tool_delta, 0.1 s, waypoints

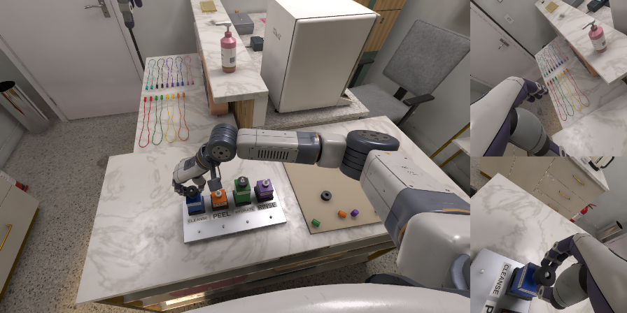R -132 556 320, 0 100 0, -100 0 -3, 26, tips 14 26 124, 24 67 125, 6 67 125, -10 43 56, -22 41 51. L -195 128 465, 0 100 0, 21 0 -98, 96, tips 15 12 123, 21 -106 124, 4 -106 125, -13 -107 122, -28 -104 102. Base. Camera 687, 0 77 63, 100 0 0

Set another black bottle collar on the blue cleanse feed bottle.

R500500504500500500485t501517496i499492498m500490496r500500500l500500500 L501500500 B500499500
